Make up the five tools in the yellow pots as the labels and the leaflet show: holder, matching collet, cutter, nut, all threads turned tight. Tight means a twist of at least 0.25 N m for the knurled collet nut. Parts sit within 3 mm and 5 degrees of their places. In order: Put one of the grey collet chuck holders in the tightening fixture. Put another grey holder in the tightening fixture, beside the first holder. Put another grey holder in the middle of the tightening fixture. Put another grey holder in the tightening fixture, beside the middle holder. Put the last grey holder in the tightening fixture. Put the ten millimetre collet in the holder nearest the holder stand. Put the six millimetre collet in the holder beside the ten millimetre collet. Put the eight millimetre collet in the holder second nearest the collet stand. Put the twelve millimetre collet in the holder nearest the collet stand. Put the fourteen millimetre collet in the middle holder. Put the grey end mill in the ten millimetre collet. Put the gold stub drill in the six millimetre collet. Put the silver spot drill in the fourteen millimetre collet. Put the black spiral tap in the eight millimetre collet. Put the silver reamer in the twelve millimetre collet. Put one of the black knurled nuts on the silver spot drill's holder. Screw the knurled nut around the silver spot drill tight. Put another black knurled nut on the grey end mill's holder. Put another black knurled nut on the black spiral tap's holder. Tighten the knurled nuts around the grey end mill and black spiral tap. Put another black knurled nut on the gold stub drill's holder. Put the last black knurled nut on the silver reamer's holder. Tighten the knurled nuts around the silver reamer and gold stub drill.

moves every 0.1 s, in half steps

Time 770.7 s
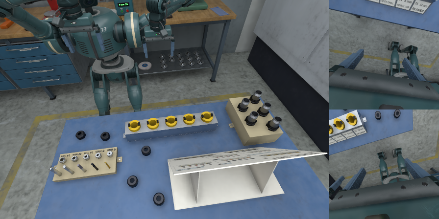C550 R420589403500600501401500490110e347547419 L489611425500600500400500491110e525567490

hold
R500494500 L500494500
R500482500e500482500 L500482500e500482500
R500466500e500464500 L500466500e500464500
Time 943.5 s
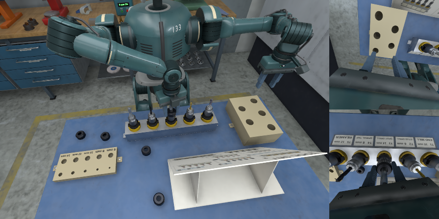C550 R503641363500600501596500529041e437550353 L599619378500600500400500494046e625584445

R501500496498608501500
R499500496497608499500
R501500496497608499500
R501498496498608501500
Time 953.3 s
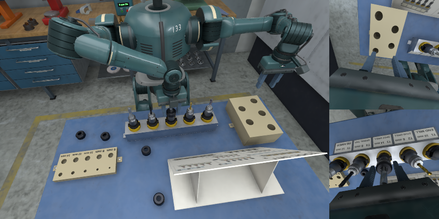C550 R503641362500600500595500531050e437552352 L599619378500600500400500494046e625584445

R500500500501390502500
R500500500500392500500
R500500500500392500500
R500500500501390502500
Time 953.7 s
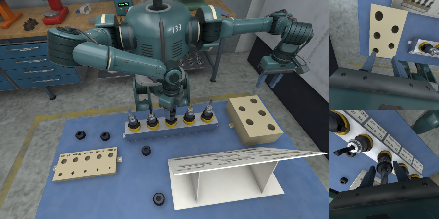C550 R503641362500600500542500591050e435557350 L599619378500600500400500494046e625584445

R500502500501392502500e496516493
R500500500500390500500
R500500500501390502500
R500500500501392502500
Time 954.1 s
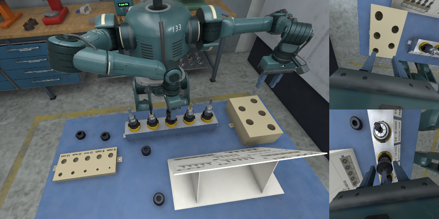C550 R503641362500600500463500593050e433561348 L599619378500600500400500494046e625584445

R500500500501392502500
R500500500500390500500e492512496
R500502500501390502500
R500502500501402502500
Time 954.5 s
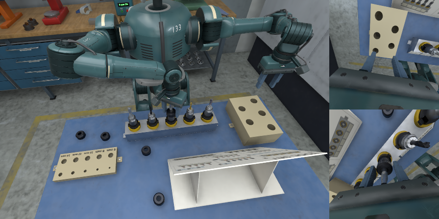C550 R503641362500600499407500538050e432564347 L599619378500600500400500494046e625584445

R500500500500442500500
R500500500500480500500
hold
hold
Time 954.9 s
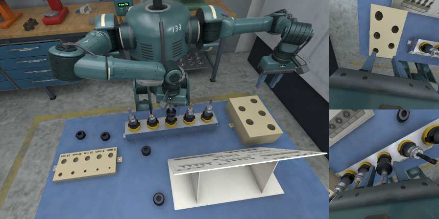C550 R503642362500600499401500512050e432566347 L599619378500600500400500494046e625584445

R500500500500500500480
hold
hold
hold
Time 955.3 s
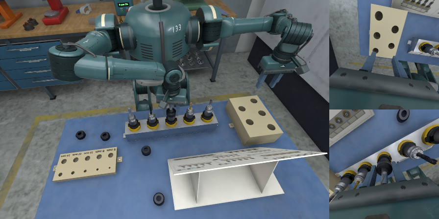C550 R503642362500600499401500512042e432566347 L599619378500600500400500494046e625584445

R500500500500510500500
R500500500500546500500
R500500500500584500500e506484504
R500500500499600498500
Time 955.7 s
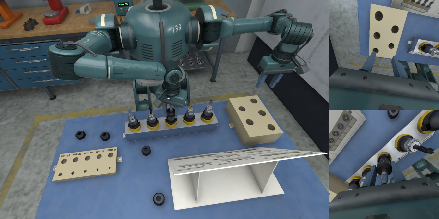C550 R503642362500600500410500544041e433564347 L599619378500600500400500494046e625584445

R502500499499602498500
R502498499499604498500
R502498499499604496500e504480507
R502498499499604496500
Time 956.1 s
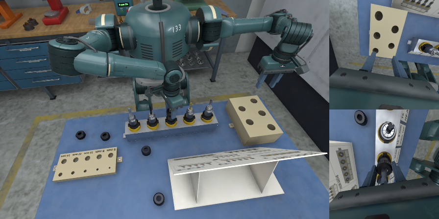C550 R503642363499600500465499594041e434561348 L599619378500600500400500494046e625584445

R503498497497604497500
R503498497497604499500
R503498497497602499500e507476508
R503498495497604497500
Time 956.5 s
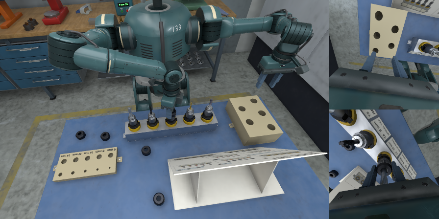C550 R503642363499600501539499592041e435557349 L599619378500600500400500494046e625584445

R503498495495606497500
R503498495496604499500
R503498495497604499500e511472513
R500498494497604499500
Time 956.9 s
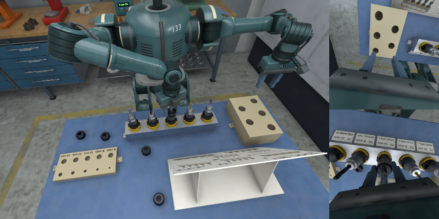C550 R503642363500600501592500539041e436553351 L599619378500600500400500494046e625584445

R500498494496604499500
R500498494496602501500
R500498494498600501500
R500498494498580501500
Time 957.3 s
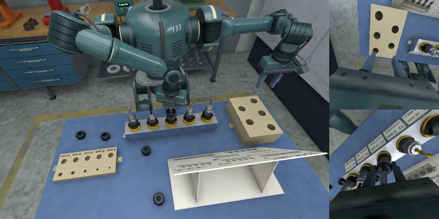C550 R503642363500600500594500467041e439548354 L599619378500600500400500494046e625584445

R501498497497554499500e511478513
R502498499499534498500
R502500499500520500500
R502500499500510500500
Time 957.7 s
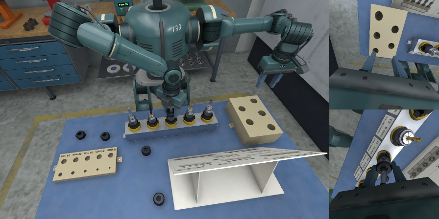C550 R503642363499600500582500443042e441545356 L599619378500600500400500494046e625584445

hold
hold
R502500499499502498515
hold
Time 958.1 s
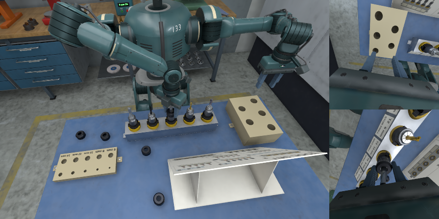C550 R503642363499600500581500441042e441545356 L599619378500600500400500494046e625584445

hold
hold
R498494501
R500470500
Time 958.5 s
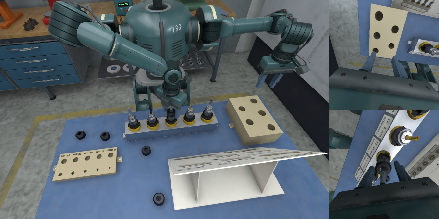C550 R503641362500600499580499441056e440544356 L599619378500600500400500494046e625584445

R500446500
R500426500
R497422497
R490440482504506499500
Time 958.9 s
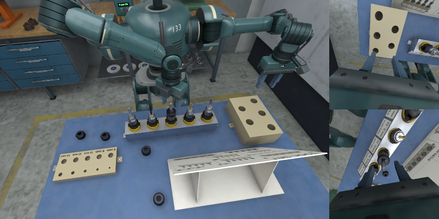C550 R503627362500600499580499441056e435539359 L599619378499600500400500494046e625584445

R480470467506514498500
R471502451508526493500
R466522444509536490500
R465534440509536490500
